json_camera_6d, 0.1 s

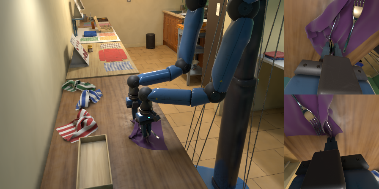R -43 132 1408, 2 91 42, -98 10 -18, 2. L 21 202 1239, 2 91 42, 90 -20 39, 17. Base. Camera 1540, -2 -91 -42
{"right": {"position": [-0.043, 0.132, 1.408], "rotation": [0.204, 0.408, -0.890, -0.979, 0.099, -0.179], "gripper": 0.002}, "left": {"position": [0.021, 0.202, 1.239], "rotation": [-0.432, -0.376, 0.820, 0.902, -0.196, 0.385], "gripper": 0.017}, "base": [0.000, 0.000, 0.000]}

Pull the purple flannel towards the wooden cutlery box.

{"right": {"position": [-0.046, 0.131, 1.408], "rotation": [0.204, 0.410, -0.889, -0.979, 0.100, -0.178], "gripper": 0.003}, "left": {"position": [0.024, 0.204, 1.232], "rotation": [-0.433, -0.375, 0.820, 0.901, -0.197, 0.385], "gripper": 0.011}, "base": [0.000, 0.000, 0.000]}
